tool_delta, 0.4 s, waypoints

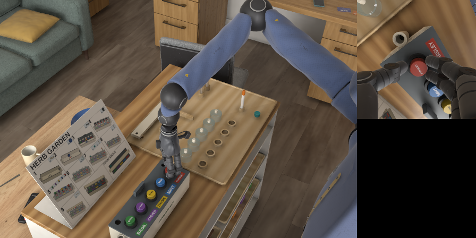R -32 1281 1098, 0 100 -4, 36 -4 -93, 32, tips 0 -28 176, 15 25 178, -15 28 178. Base. Camera 1407, 0 68 73, 100 0 0

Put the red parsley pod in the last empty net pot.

R499500499500500500511t500493500i500508501m500505500 B500500500
